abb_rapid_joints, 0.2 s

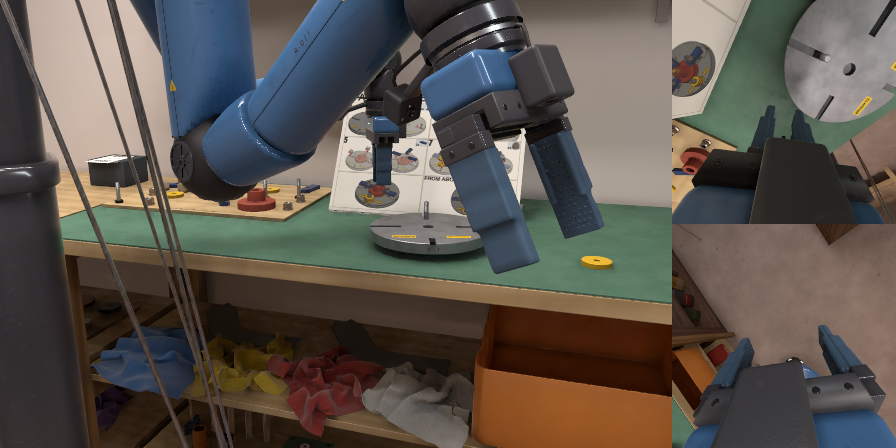R joints 72 -4 135 0 -104 0, 197 -576 224, 14 -43 -89, -95 -31 0, 94. L joints -8 18 90 0 -108 -14, 537 150 112, 1 0 -100, -38 -93 0, 26. Torso joints 801. Base. Camera -117 -852 337, 46 85 -26, 88 -48 -1
T_ROB_R: MoveAbsJ [72.2,-3.6,135.0,0.2,-104.4,-0.2], vmax, fine, tool0;
T_ROB_R: g_MoveTo 94.0;
T_ROB_L: MoveAbsJ [-8.2,17.8,90.4,0.2,-107.5,-14.0], vmax, fine, tool0;
T_ROB_L: g_MoveTo 26.3;
Set_torso [801.1];
Set_base [0.0,0.0,0.0];

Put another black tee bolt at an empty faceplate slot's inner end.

T_ROB_L: MoveAbsJ [-2.3,11.0,99.8,-0.2,-110.4,-11.0], vmax, fine, tool0;
